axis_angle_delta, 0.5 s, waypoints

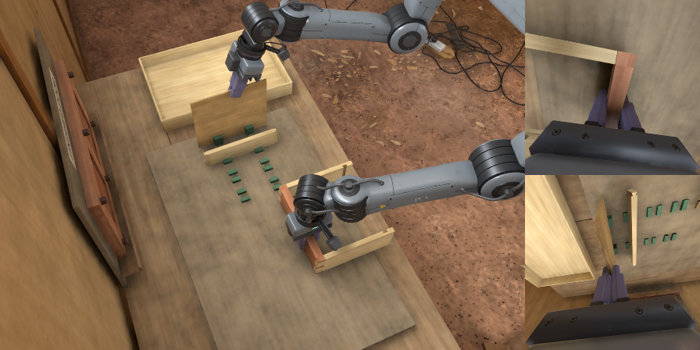R 559 -332 196, 34 0 -94, 0 100 0, 5. L 535 56 52, 0 1 -100, 100 -1 0, 22. Base. Camera 839 526 1180, -21 -51 -84, -92 39 -1

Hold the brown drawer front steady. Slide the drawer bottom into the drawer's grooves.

right position: -0.1 0.0 2.7; rotation: 0.05 0.11 0.99 0.5; gripper: 0.0
left position: 0.0 0.0 0.0; gripper: 0.0
base: 0.0 0.0 0.0
